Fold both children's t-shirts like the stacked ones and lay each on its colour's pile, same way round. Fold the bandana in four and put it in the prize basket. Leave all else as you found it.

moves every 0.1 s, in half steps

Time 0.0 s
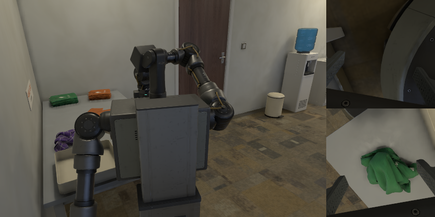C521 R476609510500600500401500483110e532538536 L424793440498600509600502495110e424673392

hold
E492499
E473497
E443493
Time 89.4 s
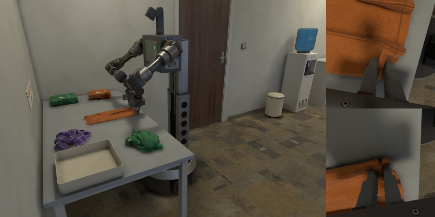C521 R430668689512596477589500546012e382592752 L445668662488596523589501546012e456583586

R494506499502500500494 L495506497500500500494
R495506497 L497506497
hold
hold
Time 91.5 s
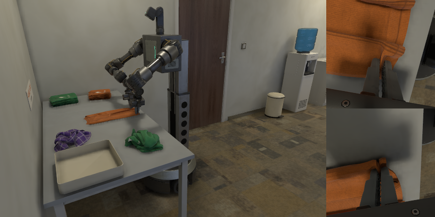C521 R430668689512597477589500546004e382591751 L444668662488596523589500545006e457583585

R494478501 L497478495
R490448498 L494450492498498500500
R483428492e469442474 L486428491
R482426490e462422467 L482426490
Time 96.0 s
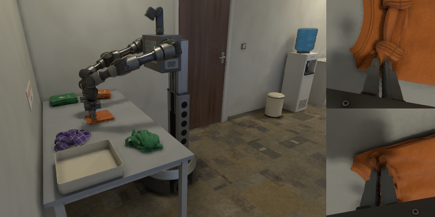C521 R354658651513597477589499545004e386566707 L369658622488597523589500545006e433565610

R497518497
hold
L502498502500500500500
R500500502
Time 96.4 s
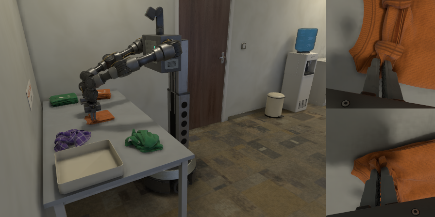C521 R354662650512597477589500545004e390569704 L368662622488597523589500545006e433567613

R500500502 L500500500
R500500502500500500525 L498500498500500500522
R494498499497500503500 L493498494497498505500
R487494493494500509500 L487496493493498511500
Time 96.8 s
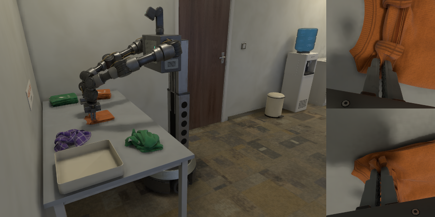C521 R353662650512597477589500545004e389569705 L368662622488597523589500546006e433567612

R480494489493500513500 L482494490493498513500
R478496487493502513500 L478496489493498513500
R480500487493502513500 L478500489493498513500
R480500489493502513500 L480500489493498513500
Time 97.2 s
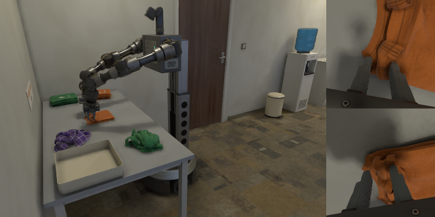C521 R349661648503596472589510544029e385568709 L364661620478596517588512547028e435566608

R480500487493502513500 L481500492495498513500
R480500489493502511500 L480500489495498513500
R480502489493502511500 L480502487493498511500
R480496489493502513500 L480496489493498513500
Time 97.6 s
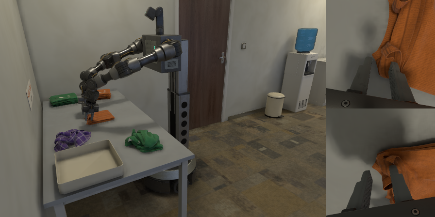C521 R345662646495595468588519542029e384569712 L360661618470595513586520547028e436567606

R480474487491502514500 L478472489493498515500
R481446494491502514500 L484448488493498515500
R502432519497500503500 L516432491497500503500
R526432547506498493500 L556434498504502493500e525442428
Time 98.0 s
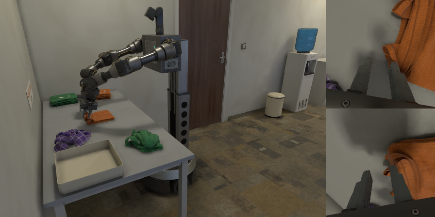C521 R342653645487592464587528540029e378564721 L358654616463593509583529547028e438562598

R541436565510498484500 L576434499510502484500
R544438570510498482500e466448566 L584438499510502482500
R542452575508498483500 L587454495510502484500
R542470584507498485500 L594470491507502485500
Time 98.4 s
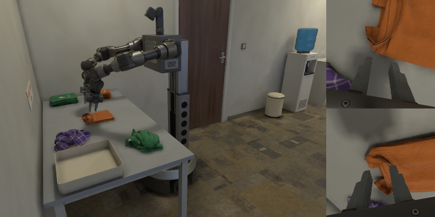C521 R349643656496595469589518543029e371555735 L371642615471595514586519547028e445552584

R543482590507498485500 L597480489507502485500
R541482589507498487500 L597482487507502487500
R541482589507498487500 L597484487507502487500
R541482588507496487500 L597482487507502487500
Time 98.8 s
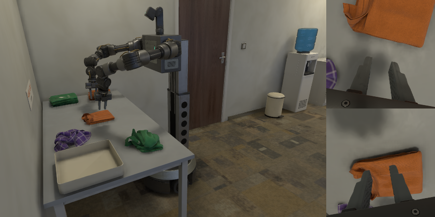C521 R358638675505596473589508544029e368553751 L392638613480596519588509547028e456549572

R541482589507498487500 L598480486507502487500e558480452
R538484585507498487500 L591484486507502487500
R526490557 L561490492
R511496523
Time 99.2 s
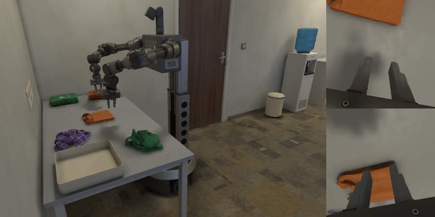C521 R366634690512597476589500546029e367551764 L408634610487597522589502546028e466546564

L504500499
hold
hold
R507504495500486502511
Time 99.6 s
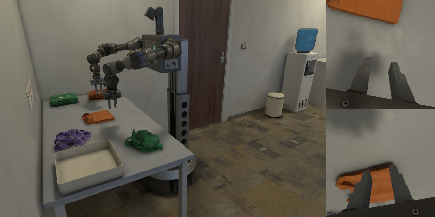C521 R365635691512597477589500546029e367551764 L409635610487597523589501546028e466546564

R511506488499472506500
R512510482500464510500
R512510482500462510500
R512512484498462510500
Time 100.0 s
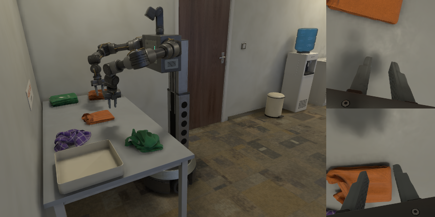C521 R368636688512597479577504563040e367551760 L409635610487597523589501546028e466546564

R512510484498462510500
R511510486498462510500
R512510482498462510500
R512510484498464510500
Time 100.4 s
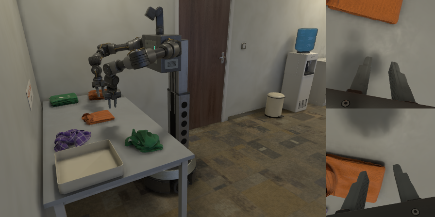C521 R370638685511598481558510581040e367551756 L409634610487597523589501546028e466546564

R512510482500464508500
R512510484500462508500
R512510484498462508500
R512510484498464508500
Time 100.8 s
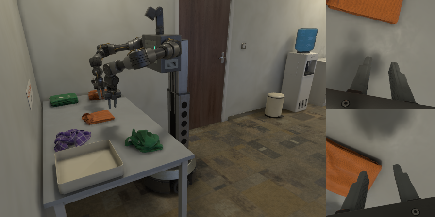C521 R372641682510598483535513593040e367551750 L409635610487597523589501546028e466546564

R512510484498464508500
R512510484500462508500
R512510484500462508500
R512510484500462508500
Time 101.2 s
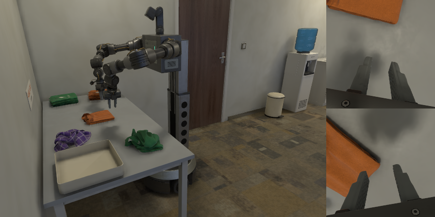C521 R374643679509598485509514599040e368551745 L409635610487597523589501546028e466546564

R512510482498462508500
R512510484499462506500
R512510484499462506500
R512510484501464506500
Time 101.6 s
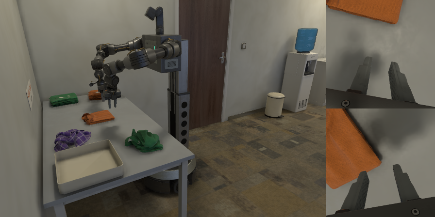C521 R376644676508599486486515598040e369551740 L409634610487597523589501546028e466546564

R512510484501464506500
R512510484501462506500
R512510484501462506500e506492473
R512510484501462506500e507490469
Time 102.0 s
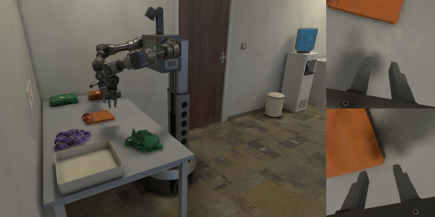C521 R379647672507599489458513590040e370550734 L409635610487597523589501546028e466546564

R512510484501462506500
R512508484499462506500
R514512485499462506500
R512512484501462504500
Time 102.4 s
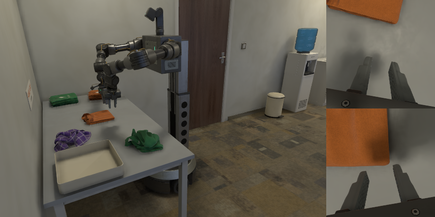C521 R381649669506599490436511576040e372549729 L409634610487597523589501546028e466546564

R512510482501462504500
R512510484501462504500
R512510484501462504500
R512510484501462504500
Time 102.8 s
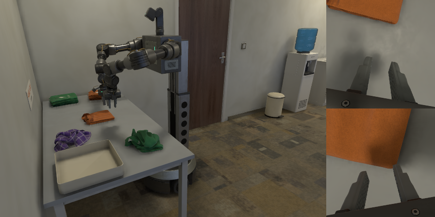C521 R384651666505600493418508557040e374549723 L409635610487597523589501546028e466546564

R512510484501462504500
R512510484501462504500
R512510484501462504500
R512510484501464504500
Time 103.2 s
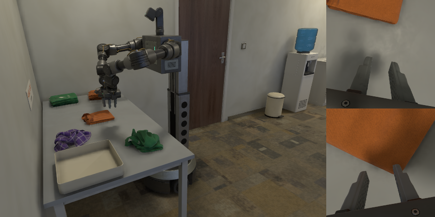C521 R386653663504600495406506534040e377549717 L409635610487597523589501546028e466546564

R512510484501464504500
R512510484502462502500
R512510484502462502500
R512510484502462502500
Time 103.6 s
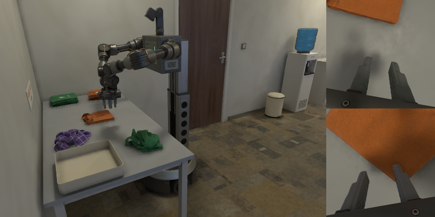C521 R388655660503600496401504512040e380549711 L409634610487597523589501546028e466546564

R514510485502462502500
R512510484502460502500
R510510484502462502500
R512510484502462502500
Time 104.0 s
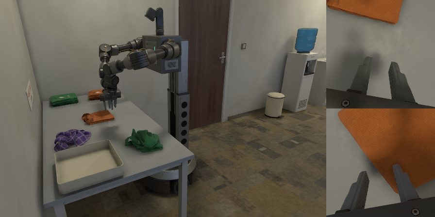C521 R390657656502600498402502483040e383549705 L409635610487597523589501546028e466546564

R514510485502462502500e518506475
R512510484502462502500e518510477
R511510486503464503500e516518483
R507506489502476502500e511512488
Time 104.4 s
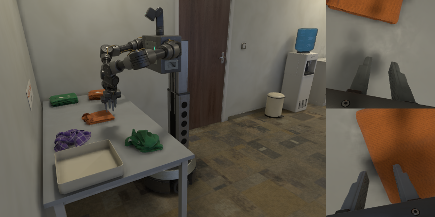C521 R392659653501600500409501458040e387551701 L409634610487597523589501546028e466546564

hold
hold
hold
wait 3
R500498502
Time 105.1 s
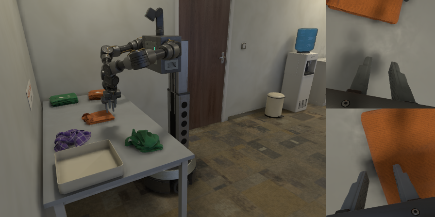C521 R393660652500600500411500454040e387552700 L409635610487597523589501546028e466547564

hold
hold
R502500500
hold
R502502500
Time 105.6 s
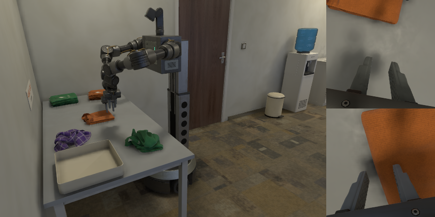C521 R393660653500600500411500454040e387552700 L409635610487597523589501546028e466547564

R502514500500500502500
R502530500497500503500e501532504
R503540503496500507500e502546509
R502538502496500507500e501548513
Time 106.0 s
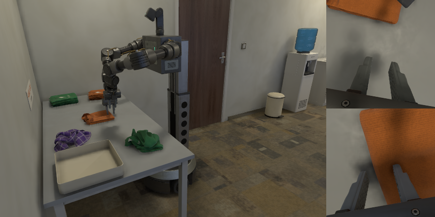C521 R393665653497600499411497454040e387557701 L409634610487597523589501546028e466547564

R502524502497500505500
hold
hold
R500500500
hold
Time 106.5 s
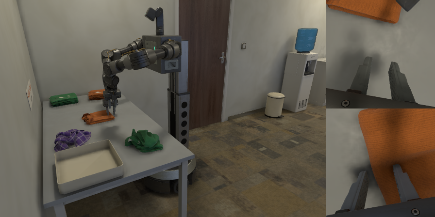C521 R394667653495600498411495454040e387560702 L409635610487597523589501546028e466546564

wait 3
R500502500
R500504500
hold
R500504500
hold
R500504500
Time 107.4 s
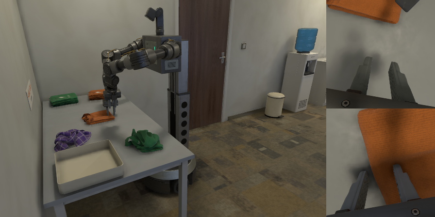C521 R394668653495600498411495454040e388561702 L409634610487597523589501546028e466546564

R500504500
hold
R500506500500500498496
R498506500
R496504499500500500492
R494504499
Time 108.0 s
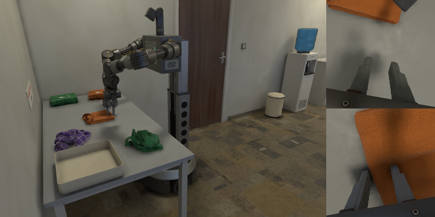C521 R393668653495600497411495454033e388561702 L409634610487597523589501546028e466546564

R496506499500500498495
R496506499
R496506499500500498496
R494506499
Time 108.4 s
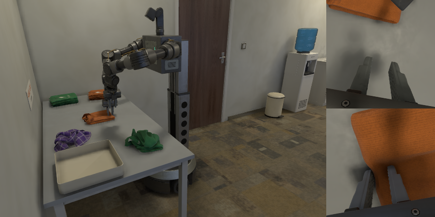C521 R392668652495600497411495455024e388561702 L409634610487597523589501546028e466546564

R496506499502500500495
R496506499
R496506499500500498496
R494506499500500498500
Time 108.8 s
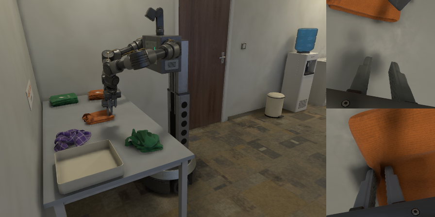C521 R391668652495600498411495455015e388561701 L409634610487597523589501546028e466546564

R496506499500500498492
R496506499500500500492
R496506499
hold
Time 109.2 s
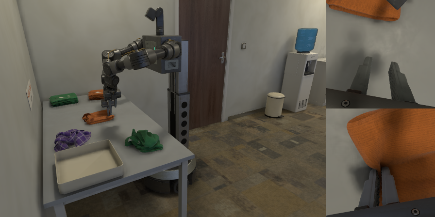C521 R391668651495600497411495455006e388561701 L409634610487597523589501546028e466546564

hold
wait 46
R496494499503500495500
R494486499506498491500
R489470495506498491500
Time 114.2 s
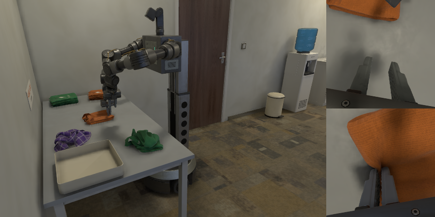C521 R390667651498600499411498454006e388560701 L409634610487597523589501546028e466546564

R485458493
R482446490
R483444492
R482446490
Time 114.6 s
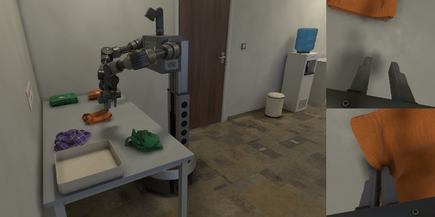C521 R387659650500600500411500454005e387554700 L409634610487597523589501546028e466546564

R482446490
R480446489
R482446490
R478444489
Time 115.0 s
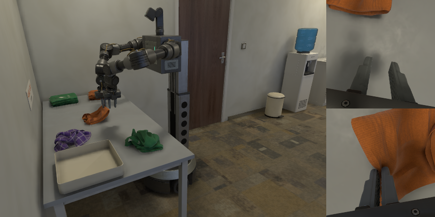C521 R383647648500600500411500454005e387546700 L409635610487597523589501546028e466546564

R474444488
R470442487
R470442487500500500495
R472444487
